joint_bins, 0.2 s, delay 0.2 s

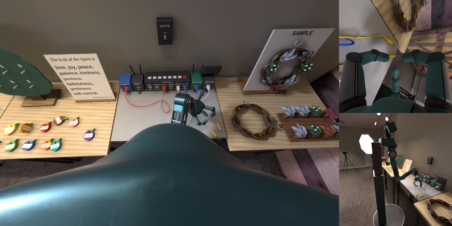R joints 10 5 119 -28 -97 122, 369 -224 88, -29 -78 -55, -80 -12 59, 32, tips 0 -24 137, 21 12 136, -21 12 136. Torso joints 644. Base. Head 1 64. Camera 92 2 717, 44 1 -90, 2 -100 0

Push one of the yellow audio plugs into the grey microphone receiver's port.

140 127 127 132 133 147 55 128 128 128 128 128 128 128 128 128 128 128 128 128 128 128
